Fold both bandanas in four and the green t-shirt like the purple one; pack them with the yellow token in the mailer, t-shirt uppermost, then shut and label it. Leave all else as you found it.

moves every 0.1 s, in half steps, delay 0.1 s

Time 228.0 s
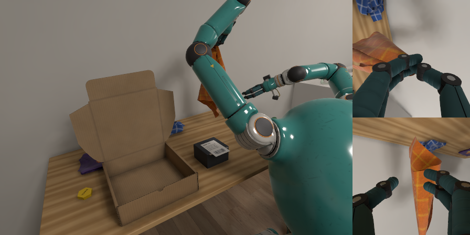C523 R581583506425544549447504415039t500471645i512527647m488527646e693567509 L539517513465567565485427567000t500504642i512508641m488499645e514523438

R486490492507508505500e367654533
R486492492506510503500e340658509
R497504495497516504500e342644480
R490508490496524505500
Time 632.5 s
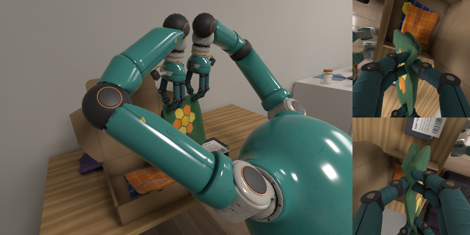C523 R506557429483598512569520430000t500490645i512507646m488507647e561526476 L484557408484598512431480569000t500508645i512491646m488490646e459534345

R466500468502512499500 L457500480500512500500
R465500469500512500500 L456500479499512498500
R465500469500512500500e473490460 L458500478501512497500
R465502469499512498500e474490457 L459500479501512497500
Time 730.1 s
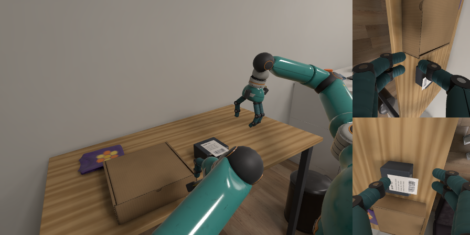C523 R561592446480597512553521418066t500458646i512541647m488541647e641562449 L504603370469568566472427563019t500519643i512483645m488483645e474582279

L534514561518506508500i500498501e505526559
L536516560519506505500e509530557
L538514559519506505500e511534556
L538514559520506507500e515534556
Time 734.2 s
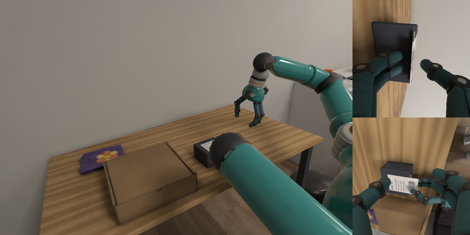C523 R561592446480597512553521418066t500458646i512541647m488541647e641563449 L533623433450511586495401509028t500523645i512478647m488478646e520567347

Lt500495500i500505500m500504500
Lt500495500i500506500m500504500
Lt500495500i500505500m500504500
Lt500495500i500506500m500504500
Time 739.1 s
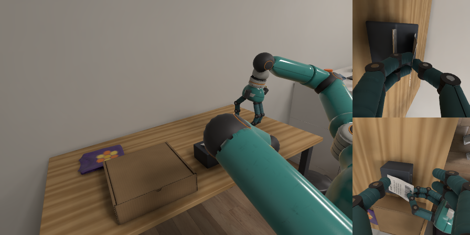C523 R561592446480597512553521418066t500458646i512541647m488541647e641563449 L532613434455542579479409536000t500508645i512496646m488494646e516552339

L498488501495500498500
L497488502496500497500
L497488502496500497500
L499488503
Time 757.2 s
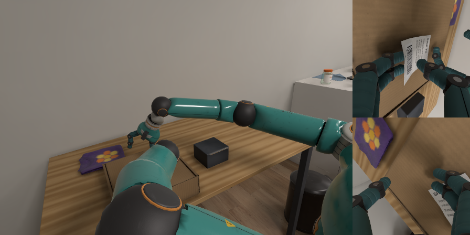C523 R449611427450585518580553471066t500458646i512542647m488541647e551575421 L464612396470571564470429564016t500517645i512484647m488484647e484547287

R504498482498496492500 L500504500496500497500
R504498482498496492500 L500502500495500498500
R502500483498496492500 L500502500495500498500
R502504483498496492500 L500502500496500497500
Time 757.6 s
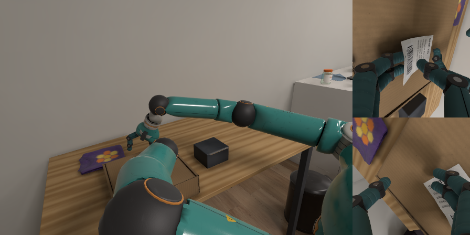C523 R449610423454588515583548473066t500458646i512542647m488541647e549574419 L464613396471573562469432567016t500517645i512484646m488484647e484547289

R504508482498496492500 L498504501496500497500
R504510482496496493500 L498502501495500498500
R502512487496498493500 L501502502495500498500
R501510490
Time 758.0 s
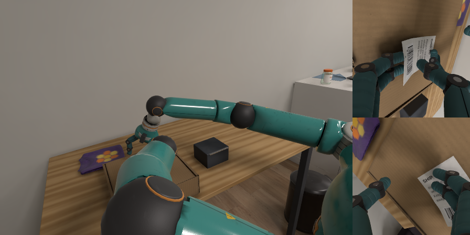C523 R450612419459590512587543474066t500458646i512542647m488541647e547574415 L464613396472576559468435569016t500517645i512484646m488484647e484547290

R501506493501498497500 L500500500499500498500i500500501
hold
hold
R500500500
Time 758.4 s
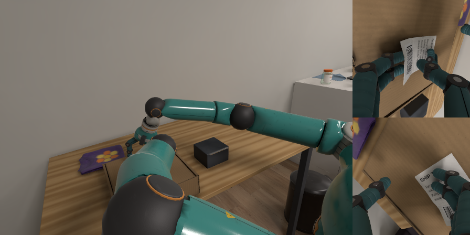C523 R450613418461591512588541475066t500458646i512542647m488541647e546574414 L464613396473577558468436569016t500517645i512484647m488484647e485547290

hold
hold
R500506500
R500508500 Li500500499
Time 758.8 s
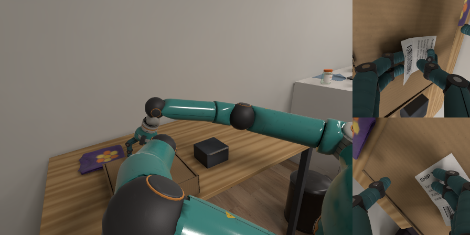C523 R450613418461591512588541475066t500458646i512542647m488541647e546574414 L464613396473577558468436569016t500517645i512484647m488484647e485547290

R500508500
R500508500
R500508500
R500510500
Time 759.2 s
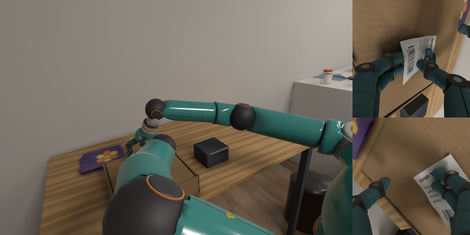C523 R451615418461591512588541475065t500458646i512540646m488540647e547575414 L464613396473577558468436569016t500517645i512484646m488484647e485547290

R498512501m500501500
R498512501
R498514501
Ri500502501 Li500500501
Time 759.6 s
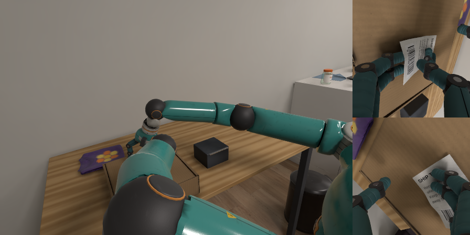C523 R451615418461591512588541475064t500458646i512539646m488539646e547575414 L464613396473576558468436569016t500517645i512484646m488484647e485547291

R497514502i500503501m500503501
R497514502m500504501
hold
Ri500504502m500505501
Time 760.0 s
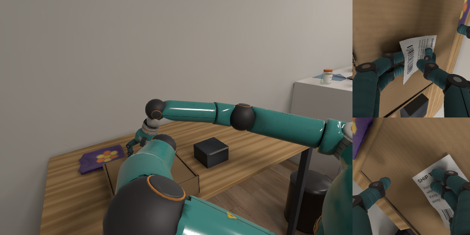C523 R451615418461591512588541475063t500458646i512539646m488539646e546575414 L464613395473577558468436569016t500517645i512484647m488484647e485547290

hold
Ri500505501 Li500500499
Rm500506501
Ri500506501
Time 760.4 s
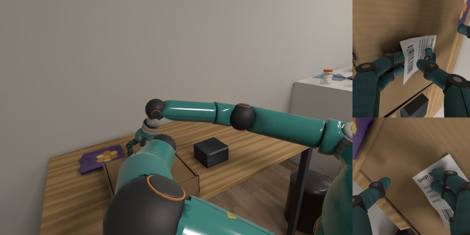C523 R451615418461591512588541475064t500458646i512539647m488539647e546575414 L464613395473576558468436569016t500517645i512484647m488484647e485547290

Rm500506500 Li500499500
Ri500506501m500507500
Ri500507501
hold
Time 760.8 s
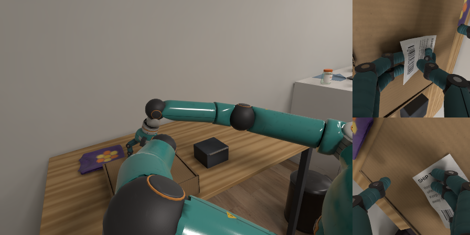C523 R451615418461591512588541475064t500458646i512539647m488540647e546575414 L464613396473576558468436569016t500517645i512484646m488484647e485547290

hold
Ri500507501m500507501 L498502501497500499500
hold
Ri500508501 L498502501497500499500
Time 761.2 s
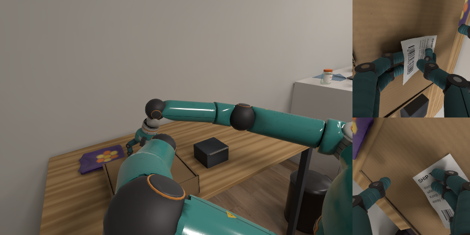C523 R451615418461591512588541475064t500458646i512540647m488540647e546575414 L464613396473577558467436570016t500517645i512484646m488484647e485547291

Rm500508500 L498502501496500497500
L498500501496500497500
L498500501496500497500
L498502501495500498500i500499501
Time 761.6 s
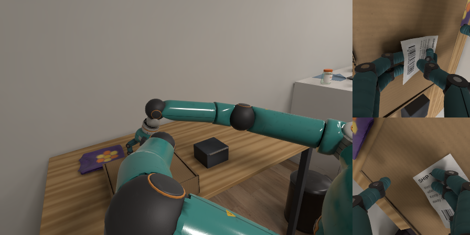C523 R451615418461591512588541475065t500458646i512540647m488540647e546575414 L464613396474579556467438571016t500517645i512484646m488484647e485548292

Ri500509500 L498502501495500498500
L499502503495500498500
L498502501494500497500
L498502501494500497500i500501500
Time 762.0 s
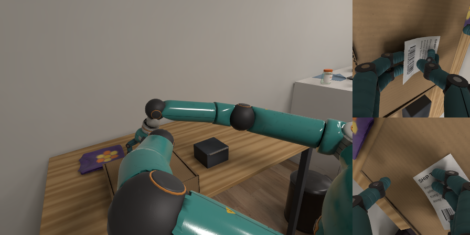C523 R451615418461591512588541475065t500458646i512540646m488541646e546575414 L464614396475581553466442574017t500517645i512483647m488483647e485548293

Ri500509501 L498500501495500498500i500501499m500501500
L498502501495500498500
L498502501496500497500
L498502501495500496500
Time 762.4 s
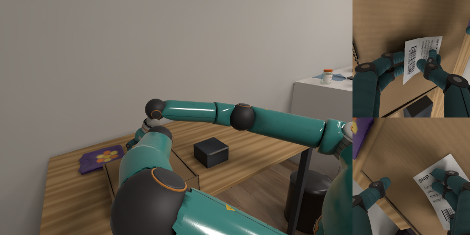C523 R451615418461591512588541475065t500458646i512540646m488541646e546575414 L464614396477584549465446576016t500517645i512484646m488484647e485548295

L499502503494500497500
Rm500507501 L499502503495500498500
Ri500510501 L498502501495500498500
L498502501494500497500
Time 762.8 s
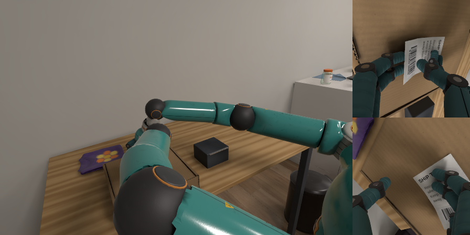C523 R451615418461591512588541475065t500458646i512540646m488541646e546575414 L464614396478586546464449578016t500517645i512484646m488484647e485549296

L498502501494500497500m500499500
L498502501495500498500
L498502501495500498500
L498502501495500496500
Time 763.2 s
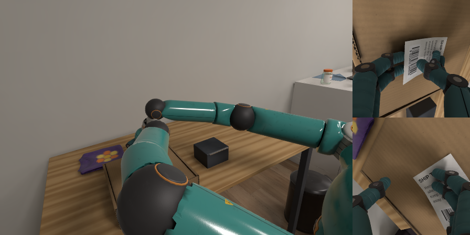C523 R451615418461591512588541475065t500458646i512540647m488541647e546575414 L464614396480588542463453580016t500517645i512484646m488484647e486549298

L498502501495500496500
L499502503495500498500
L499502503495500498500
L498502501495500498500
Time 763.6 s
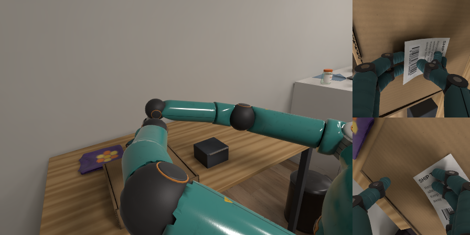C523 R451615418461591512588541475065t500458646i512541647m488541647e546575414 L464615396482590539462457582016t500517645i512484646m488484647e486550300

L498502501495500498500
Ri500510501 L498502501494500497500
L499502503494500497500
L498502501495500498500
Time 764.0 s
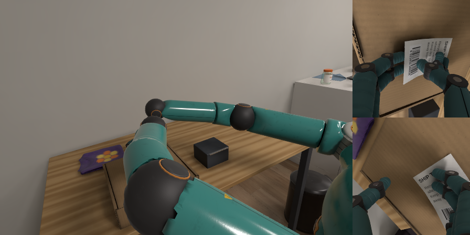C523 R451615418461591512588541475065t500458646i512540647m488541647e546575414 L464615396484592535461461584016t500517645i512484646m488484647e486551302

L498504501496500497500
Ri500511501 L498504501495500496500
R498516501i500511500 L500502500494500497500
L498502501495500498500
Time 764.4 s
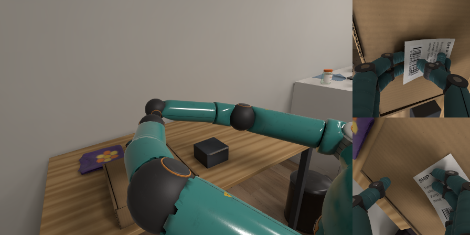C523 R450615418461591512588541475066t500458646i512541647m488541647e546575414 L464615396486594532460465585016t500517645i512484646m488484647e487551305

L498502501495500498500
L500502500494500497500
L501502497
Rm500506501 L502502495495500498500
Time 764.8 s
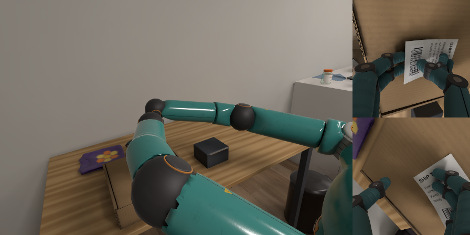C523 R450614418461591512588541475066t500458646i512541647m488541647e546575414 L465615395487595528460470586016t500517645i512484646m488484647e487552307

L502502492495500498500
L505502493496500497500
L503502494
L503500494
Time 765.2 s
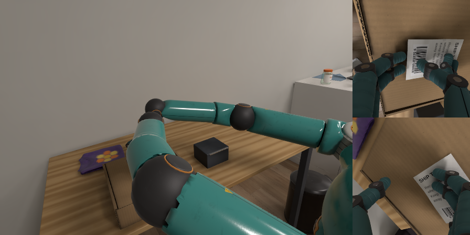C523 R450614418461591512588541475066t500458646i512541647m488541647e546575414 L465616393488596525460472587016t500517645i512484646m488484647e488552307

Rm500505500 L502500495
L500500496
L501500497
hold
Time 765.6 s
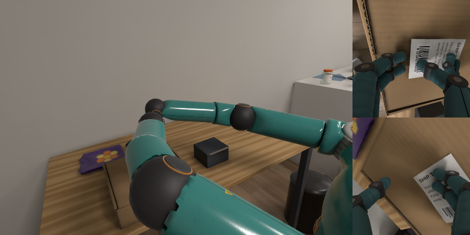C523 R450615418461591512588541475066t500458646i512541647m488541647e546575414 L466615392488596525459472587016t500517645i512484646m488484647e487551306

L500502500
Ri500510500
hold
hold
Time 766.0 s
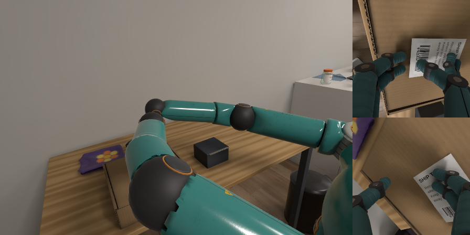C523 R450615418461591512588541475066t500458646i512541646m488541647e546575414 L466615392488596525460472587016t500517645i512484646m488484647e487551305

hold
hold
L498502501
hold
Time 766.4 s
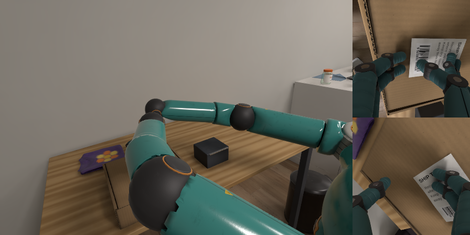C523 R450615418461591512588541475066t500458646i512541646m488541646e546575414 L466615392488596525459473587016t500517645i512484646m488484647e487551305

L498502501
Rm500504501
hold
hold
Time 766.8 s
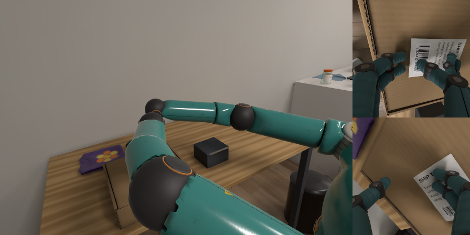C523 R450615418461591512588541475066t500458646i512541646m488541647e546575414 L466616392488596525460473587016t500517645i512484646m488484647e487551305

L496498500500502500500
L494494497503504501500
Ri500509501 L490490494505506502500
L486484492506508503500
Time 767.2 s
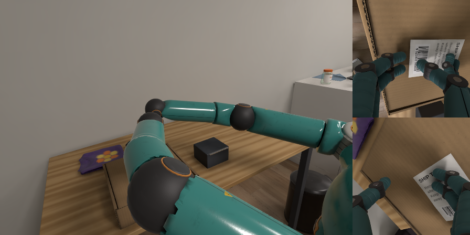C523 R450615418461591512588541475066t500458646i512541646m488541647e546575414 L465615392489596526461471588016t500517645i512484646m488484647e487551304

L481484490506510503500
L478488489508512502500
L478496489508514502500
L478500489508514502500
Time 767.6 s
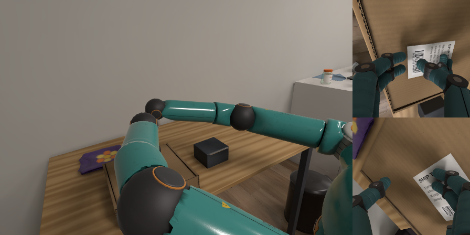C523 R451615418461591512588541475066t500458646i512541647m488541647e546575414 L462612389489594533469465589016t500517645i512484646m488484647e485551299

Rm500504500 L478500489507514501500
L476500490505516502500
L477500492505516502500
L477500492507514501500
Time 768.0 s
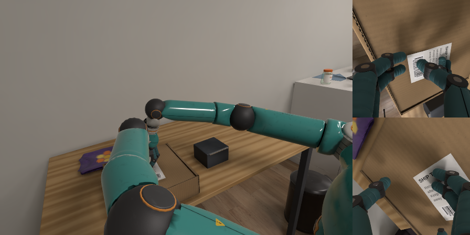C523 R451615418461591512588541475066t500458646i512541647m488541647e546575414 L457611387491592538480461590016t500517645i512484646m488484647e482554294

L475502489507514501500
L475502489507516501500
L474502490507516501500
L472506491505514502500
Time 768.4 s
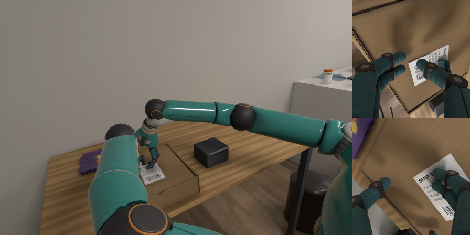C523 R451615418461591512588541475066t500458646i512541647m488541647e546575414 L452611385495590544490456589016t500517645i512484646m488484647e480557290

L474512490505512502500e494512490
L474518490504512500500
L479518491504508500500
L486514496503504498500
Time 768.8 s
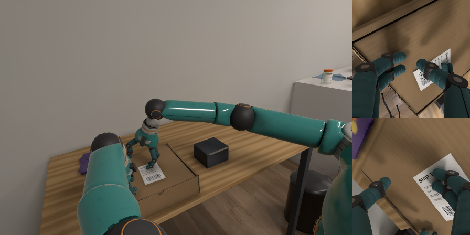C523 R451615418461591512588541475066t500458646i512541647m488541647e546575414 L447614383499588547499453588016t500517645i512484646m488484647e479560288

L495506498502502499500
hold
hold
L498502501
L498506501
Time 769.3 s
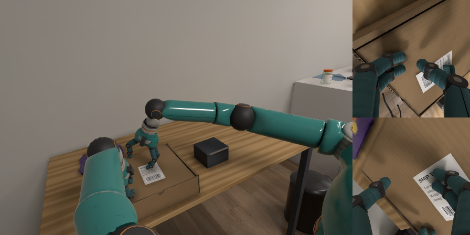C523 R451615418461591512588541475066t500458646i512541647m488541647e546575414 L446615382500587548500452587016t500517645i512484646m488484647e478562287

L499512503
L501514502
L500514500
L498514501
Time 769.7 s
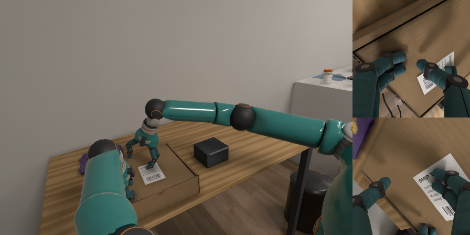C523 R451615418461591512588541475066t500458646i512541647m488541647e546575414 L446616382500587549500451587015t500517645i512485646m488485646e478563287

L498514501
L499514503
L499514503i500497502
L499516503i500496502m500496502
Li500495503
Lm500495503
Li500494503m500494503
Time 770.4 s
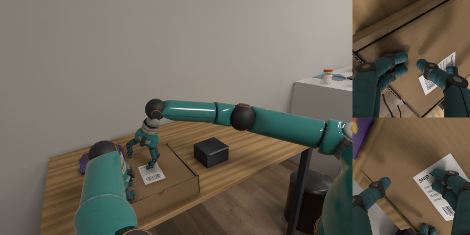C523 R451615418461591512588541475065t500458646i512541647m488541647e546575414 L446617382499587549500451587013t500517645i512487646m488487646e478563287

Li500493503m500493503
hold
R498514501 Li500492503m500492503
R501512497498502501500
R502510492i500510500 Li500491503m500492503
R503510489498502501500 Li500491503m500491503
R503508489499502503500 L499516503i500491503
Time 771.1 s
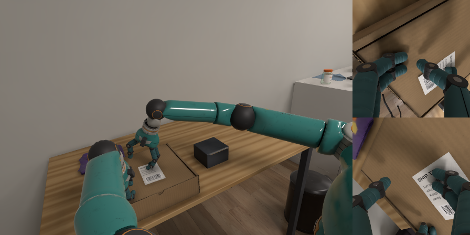C523 R451614417460591512587541474066t500458646i512541647m488542647e547575415 L446617382499587549500451587014t500517645i512486646m488486646e478563287

R502508487m500502500 Li500490503m500491503
R502508487 Lm500491503
R504508486498502501500 Lm500491503
R505508488499504503500i500506500 Li500490503
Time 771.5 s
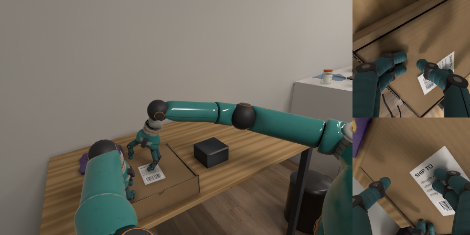C523 R452614414459591512587542474067t500458646i512543646m488542647e548576417 L446616382499587549500451587015t500517645i512485646m488485646e478563287

R505506488i500506501 Lm500491502
R502506487m500501501 Lm500490502
Ri500505501m500500501 L498516501
R498508497m500499500
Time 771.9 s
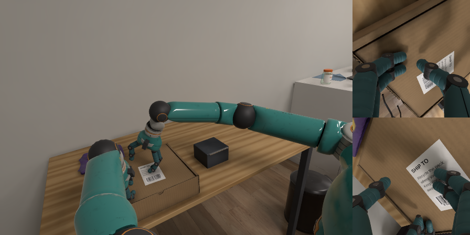C523 R453614412458590513586544472068t500458646i512543647m488543647e549576418 L446616382499587549500451587016t500517645i512484646m488484646e478563287

Ri500504500
Ri500504500m500499500 Li500491503
R498508497500502500500i500503500m500499500 Lm500492503
R501506490501502502500
R505506484502502503500
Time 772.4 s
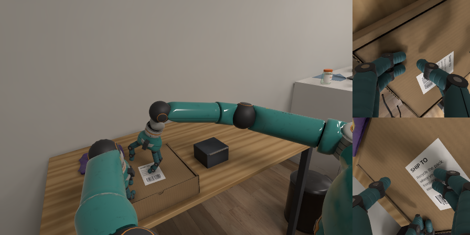C523 R453614412459590513586543472067t500458646i512542647m488542647e549576418 L446616382499587549500451587016t500517645i512484647m488483646e478563287

R506506483502504503500i500503500
R507506480502504503500
R507508480501504502500i500503500
R506508483501504502500
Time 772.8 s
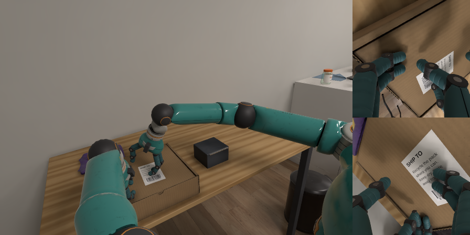C523 R455614408457589516584546471066t500458646i512542647m488541647e550576420 L446616382500587549500451587017t500517645i512484647m488483647e478563287

R505508481502504503500
R507508480
R507508480503502501500i500503501 Lm500493502
R507508480503504501500
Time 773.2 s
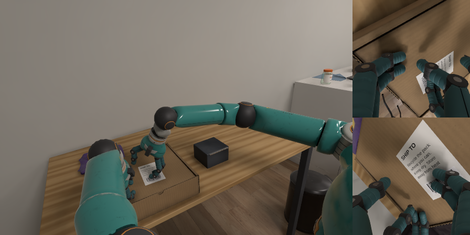C523 R457614404455588518582548470065t500458646i512541646m488540647e550576421 L446616382500587549500451587017t500517645i512484647m488483647e478563287

R507508480502504503500m500502500
R508508482502504503500
R510508492i500505500m500503499
R512508500i500506500m500504500 Li500492502
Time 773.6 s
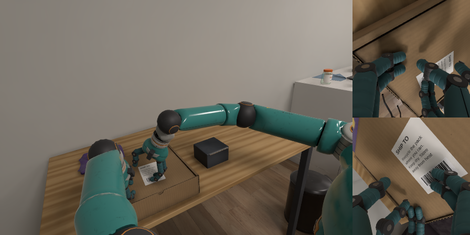C523 R458614400454586521580551468064t500458646i512539647m488539647e551576421 L446616382499587549500451587016t500517645i512484647m488483647e478563287

R516508507
R517508509i500507500m500504500 Lm500493502
R515508510
R513510511i500507500
